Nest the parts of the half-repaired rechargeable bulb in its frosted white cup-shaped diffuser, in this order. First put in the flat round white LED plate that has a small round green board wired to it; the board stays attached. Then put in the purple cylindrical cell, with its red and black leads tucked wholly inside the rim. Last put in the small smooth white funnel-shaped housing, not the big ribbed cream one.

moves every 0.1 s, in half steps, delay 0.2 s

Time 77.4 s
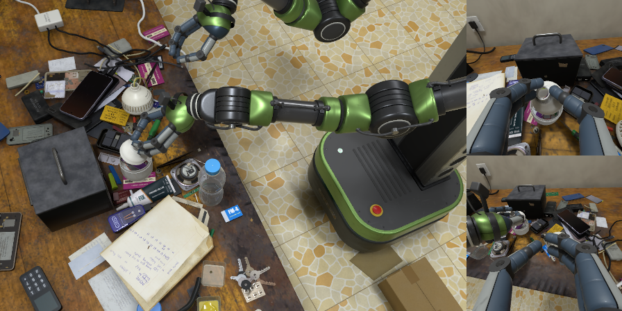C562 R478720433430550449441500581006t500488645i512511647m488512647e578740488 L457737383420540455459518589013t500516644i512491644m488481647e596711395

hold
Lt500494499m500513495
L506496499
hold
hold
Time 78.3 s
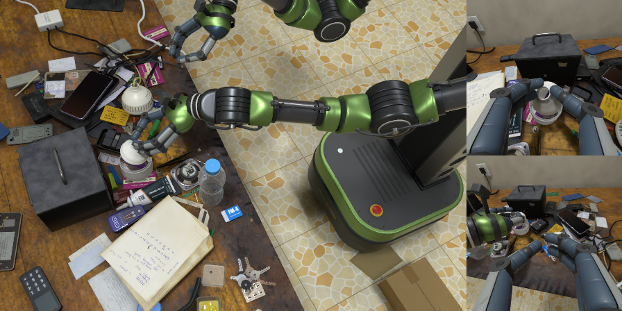C562 R478720433430550449441500581006t500488645i512511647m488512647e578740488 L457737383420540455459518589013t500517645i512491644m488482646e596712395

L503514499496500510500
L503520499496500510500
L504518498
L505516496
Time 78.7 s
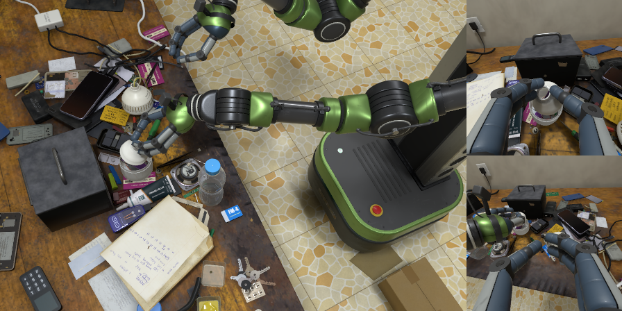C562 R478720433430550449441500581006t500488645i512511647m488512647e578740488 L457739383419536455458518589013t500517645i512492644m488482646e597713395

L505516496499500502500
L505516496
L507514497
L507512497
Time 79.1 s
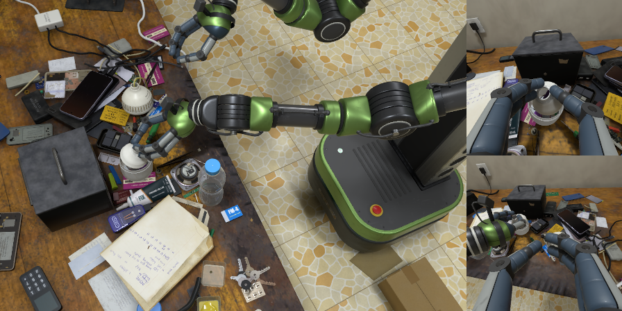C562 R478720433430550449441500581006t500488645i512511647m488512647e578740488 L457742383418535454458518589013t500517645i512492644m488482646e597713395

L507512497
hold
hold
hold
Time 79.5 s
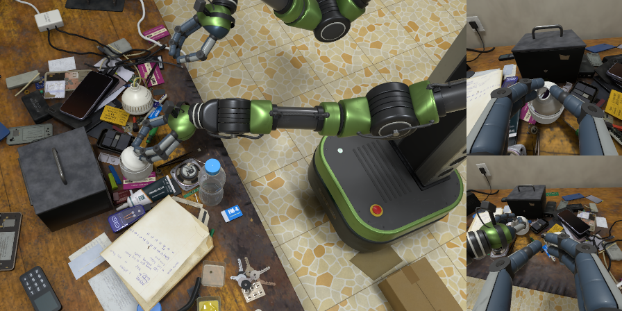C562 R478720433430550449441500581006t500488645i512511647m488512647e578740488 L458744382418535454458518589013t500517645i512492644m488482646e597713395

hold
hold
hold
hold
